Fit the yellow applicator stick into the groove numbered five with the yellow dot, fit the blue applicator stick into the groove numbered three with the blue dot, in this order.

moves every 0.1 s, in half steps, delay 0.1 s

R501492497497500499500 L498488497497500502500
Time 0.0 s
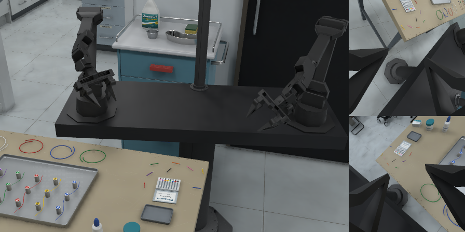C532 R444689560555566449426509433066 L573705559428568486445457572066

R516496496498494504500
R539506492495486512500
R574518485494472522500
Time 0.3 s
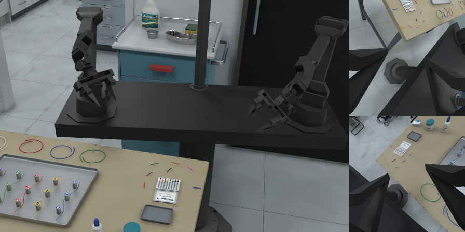C532 R444690560555567450427509432066 L573705559428569486445458572066

R607528478490458531500
R628536473488448539500
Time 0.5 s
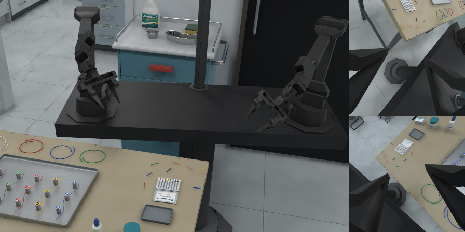C532 R450692559554570454432504427066 L573705559428569486445458572066

R637544470485442543500
R637546470483436547500
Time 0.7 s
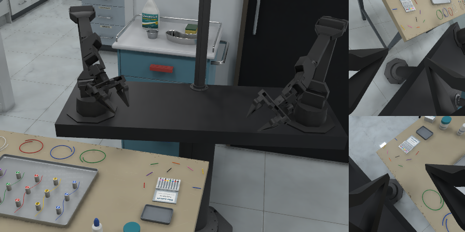C532 R460696558552576461444496417066 L573705559428569486445458572066

R636546468481434548500
R634546469481430548500
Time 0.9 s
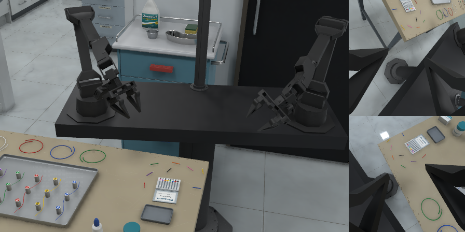C532 R471701556549581467460487409066 L573705559428569486445458572066

R636546468480426546500
R636548468479422549500
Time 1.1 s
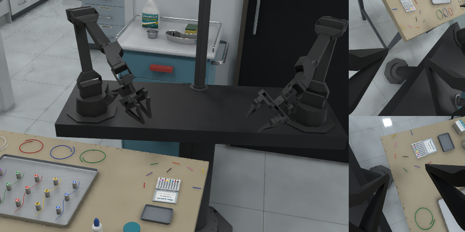C532 R481706554543586472481479404066 L573705559428569486445458572066

R636552468476418551500
R634554469474412552500
